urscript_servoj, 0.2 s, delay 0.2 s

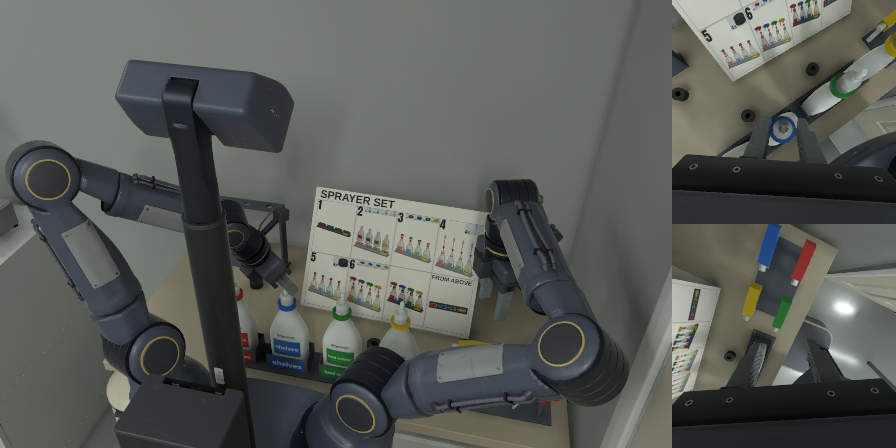R joints -72 -34 -58 109 -47 97 79, 299 -378 1138, 0 0 -100, -89 -46 0, 52. L joints -29 3 11 134 -31 29 21, 323 30 1082, 38 -32 -87, -64 -76 0, 30. Torso joints 571. Base. Camera -577 -304 1891, 80 20 -57, 24 -97 -1
servoj([-1.2485, -0.5915, -1.0161, 1.8941, -0.8290, 1.6875, 1.3786]) # right
rq_move(134) # right
servoj([-0.5008, 0.0503, 0.1933, 2.3364, -0.5359, 0.5129, 0.3615]) # left
rq_move(187) # left
set_torso([0.571])
set_base([0.000, 0.000, 0.0000])

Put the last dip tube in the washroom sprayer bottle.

servoj([-0.4925, -0.0148, 0.1984, 2.2678, -0.4210, 0.6224, 0.2384]) # left
set_base([0.000, 0.000, 0.0001])
